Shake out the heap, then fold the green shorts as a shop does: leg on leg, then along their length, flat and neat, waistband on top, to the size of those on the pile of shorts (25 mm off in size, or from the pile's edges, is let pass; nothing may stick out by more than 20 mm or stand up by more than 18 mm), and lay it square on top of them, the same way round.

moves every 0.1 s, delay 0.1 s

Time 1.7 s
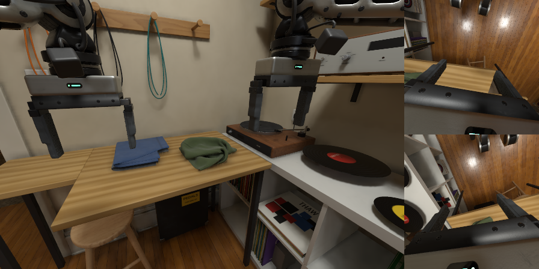C521 R538524328500600500405500468110e590487281 L449531314500600500405500468110e412488254 E481520

hold
R500498500 L500498500
R500494500e500494500 L500494500e500494500
R500489500e500488500 L500489500e500488500
R500484500e501483500 L500484500e499483500
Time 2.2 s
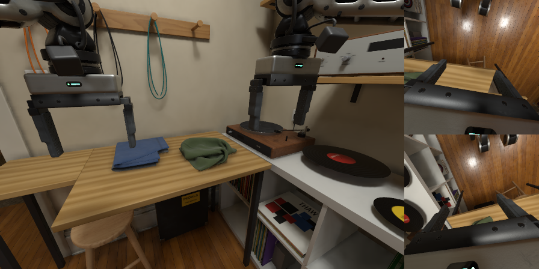C521 R538523328500600500405500468110e590488280 L449531314500600500405500468110e412489254 E481520

R500480500e500480500 L500480500e500480500
R500475500e499478500 L500475500e501478500
R500474500e498478500 L500474500e502478500
R500477500e499479500 L500477500e501479500
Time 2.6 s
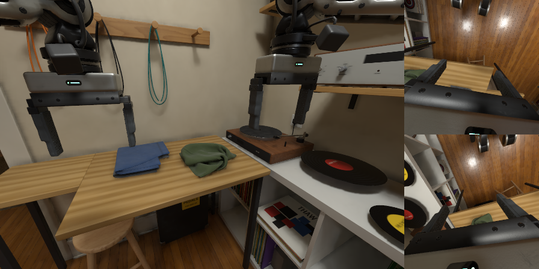C521 R539522328500600500405500468110e590488280 L449530314500600500405500468110e412489254 E481520

R500480500e500479500 L500480500e500480500
R500480500e500479500 L500480500e500480500
R500480500e500480500 L500480500e500480500
R500480500e500480500 L500480500e500480500
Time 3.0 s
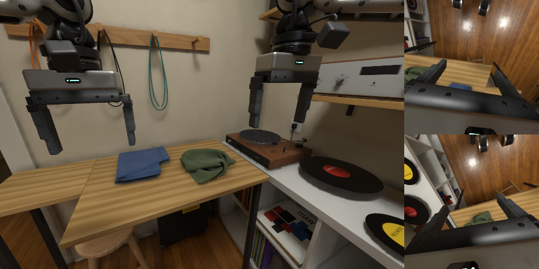C521 R539522328500600500405500468110e589488280 L449529314500600500405500468110e412489254 E481520

R500481500e500480500 L500481500e500480500
R500480500e500480500 L500480500e500480500
R500481500e500480500 L500480500e500480500
R500480500e500480500 L500480500e500480500
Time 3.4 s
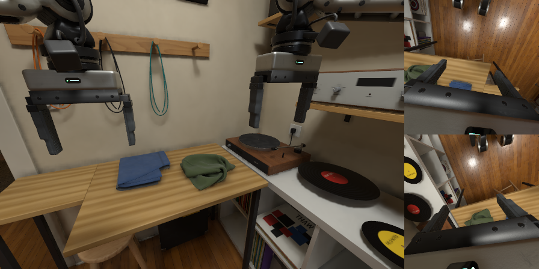C521 R539522328500600500405500468110e589488280 L449529314500600500405500468110e412489254 E481520

R500480500e500480500 L500480500e500480500
R500480500e500480500 L500480500e500480500
R500480500e500480500 L500480500e500480500
R500480500e500480500 L500480500e500480500
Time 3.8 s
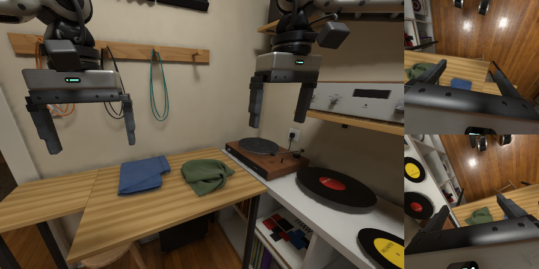C521 R539522328500600500405500468110e589488280 L449529314500600500405500468110e412489254 E481520

R500480500e500480500 L500480500e500480500
R500481500e500480500 L500481500e500480500
R500482500e501481500 L500483500e499481500
R500486500e502482501 L500486500e498482500
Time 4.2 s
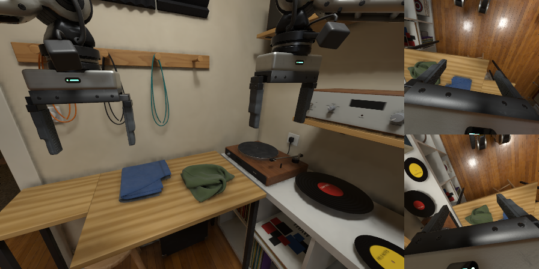C521 R539522328500600500405500468110e589488280 L449529314500600500405500468110e412489254 E481520

R500491500e502487501 L500491500e498487500
hold
hold
hold
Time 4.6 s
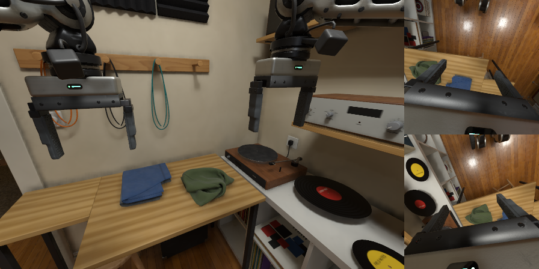C521 R539524328500600500405500468110e590487281 L449531314500600500405500468110e411488254 E481520

hold
hold
B500500499
B502500494
B506500484
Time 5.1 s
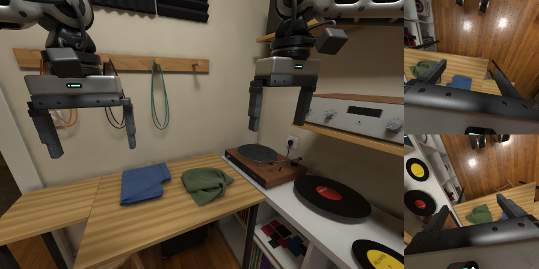C521 R539524328500600500405500468110e590487281 L449531314500600500405500468110e411488254 E481520

B511500472
L501500502 B514499461
B518499452
R502500500 B521499443
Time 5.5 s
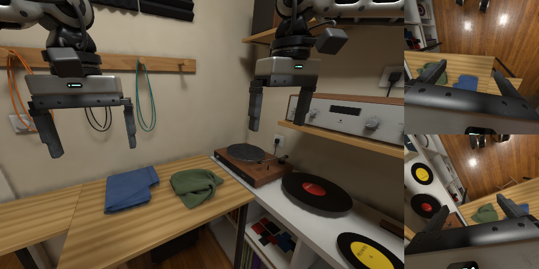C521 R539524328500600500405500468110e589487281 L450531315500600500405500468110e411488252 E481520

R501500500 B523499436
B525498430
L501500500 B527498425
R501500500 B528498422
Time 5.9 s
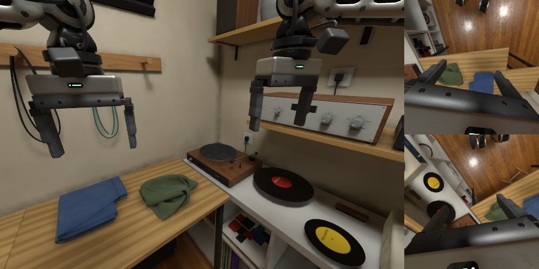C521 R539524328500600500405500468110e589487282 L450531315500600500405500468110e411488251 E481520

B529498421
B529498422
B528498423
B526498426
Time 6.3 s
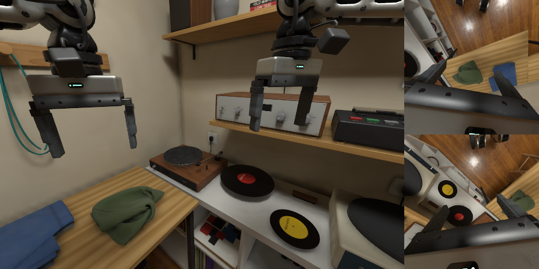C521 R539524328500600500405500468110e589487281 L450531315500600500405500468110e411488250 E481520

B524498431
B522499438
B520499446
B517499455
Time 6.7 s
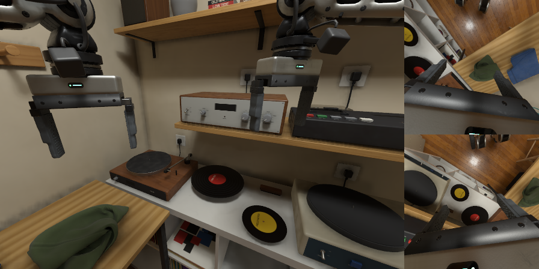C521 R539524328500600500405500468110e589487281 L450531315500600500405500468110e411488252 E481520

R499500500 B513500465
B508500475
B504500486
R499499499 L498499499 B502500498
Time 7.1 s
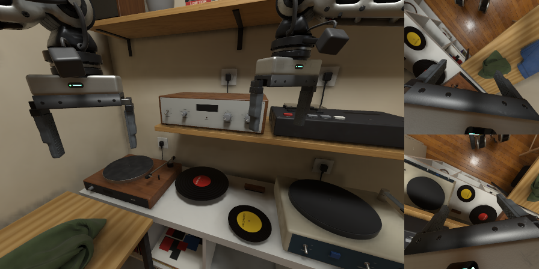C521 R539524328500600500405500468110e590487281 L450531315500600500405500468110e412488254 E481520

L499500499 B503500509
B506500519
B510500529
R499501501 L499500501 B514501539
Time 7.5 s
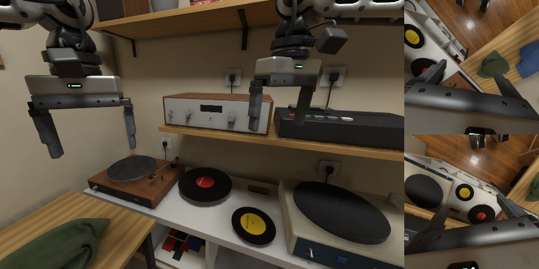C521 R538524328500600500405500468110e591487279 L449531314500600500405500468110e412488255 E481520

B517501549
R498500501 L498500500 B519501557
B521501563
B524501569
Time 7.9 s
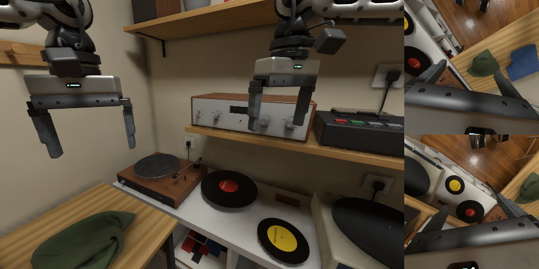C521 R538524328500600500405500468110e591487277 L449531314500600500405500468110e413489255 E481520

B525502574
B526502578
B527502580
L499500499 B527502580
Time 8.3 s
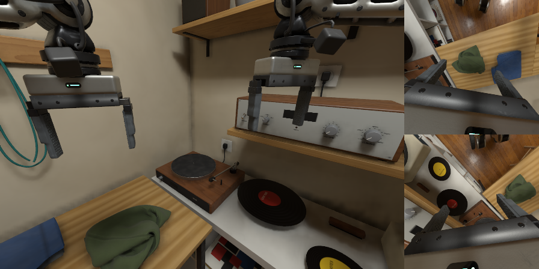C521 R538524328500600500405500468110e592487276 L449531314500600500405500468110e413489255 E481520

B526502579
B525502576
B524502573
B523501568
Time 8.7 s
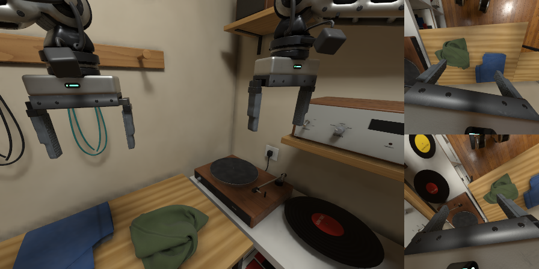C521 R538524328500600500405500468110e592487277 L449531314500600500405500468110e413489255 E481520

B521501562
B518501554
L501499500 B515501545
B512500536
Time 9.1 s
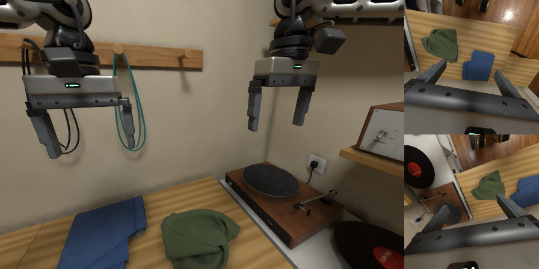C521 R538524328500600500405500468110e591487278 L449531314500600500405500468110e412489255 E481520

B509500527
B506500516
R502500499 L501500500 B502500506
hold
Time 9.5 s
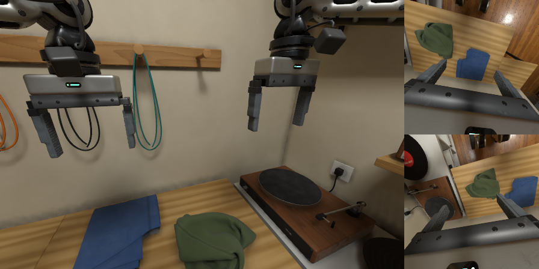C521 R538524328500600500405500468110e590487280 L449531314500600500405500468110e412488254 E481520

hold
hold
hold
E501503
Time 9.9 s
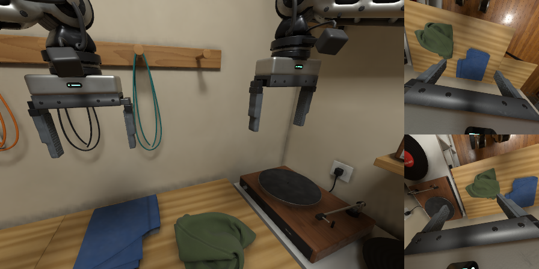C521 R539524328500600500405500468110e590487280 L449531315500600500405500468110e412489254 E481520

E503521
E508551
E512581
E515596
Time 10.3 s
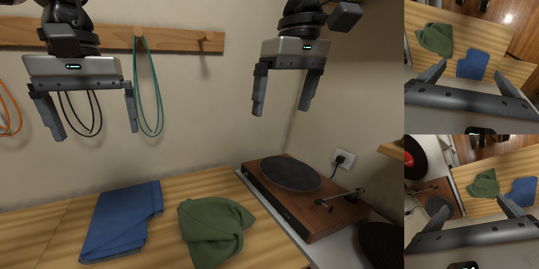C528 R540521327500600500405500470110e591484279 L451528316500600500405500470110e412486256 E482527

E514591
E510565
hold
hold
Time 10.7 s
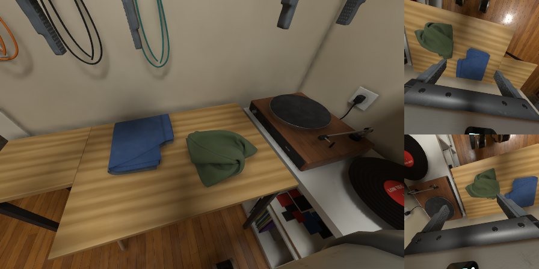C548 R546513328500600500403500476110e594477277 L456521321500600500403500475110e414478264 E485547

hold
hold
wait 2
L502505502500497499500
L504510504499493498500
